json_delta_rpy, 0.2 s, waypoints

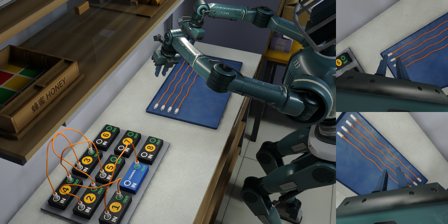R 646 -73 1004, 23 17 -96, 88 -46 13, 24. L 656 178 1004, 32 -2 -95, -58 -79 -18, 24. Base. Camera 25 1299 1882, 36 -67 -65, -88 -47 0

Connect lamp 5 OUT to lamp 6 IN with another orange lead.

{"right": {"position": {"x": -5.7, "y": -34.9, "z": -25.3}, "rotation": {"roll": -8.0, "pitch": 2.7, "yaw": 3.3}}, "left": {"position": {"x": -18.6, "y": -3.2, "z": -25.3}, "rotation": {"roll": 6.9, "pitch": 5.9, "yaw": -4.2}}, "base": {"forward": 0.0, "left": 0.2, "turn_left": 0.0}}
